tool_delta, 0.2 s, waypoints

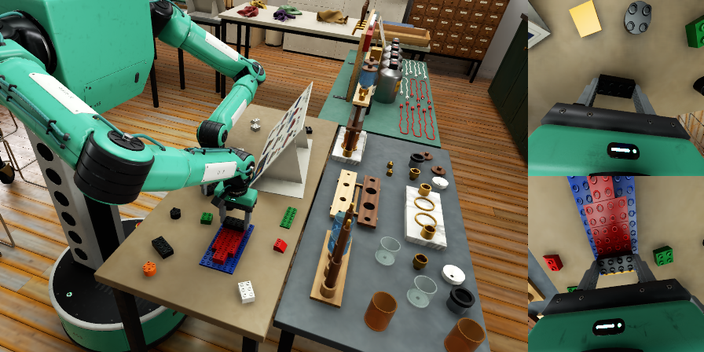R -30 706 727, 0 100 0, -96 0 29, 62. L -117 735 921, 0 100 0, -73 0 -68, 62. Base. Camera 1475, 5 59 81, 100 -8 0

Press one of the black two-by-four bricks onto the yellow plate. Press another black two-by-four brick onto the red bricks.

R500500511500500500490 L500500500500500500490 B500500500
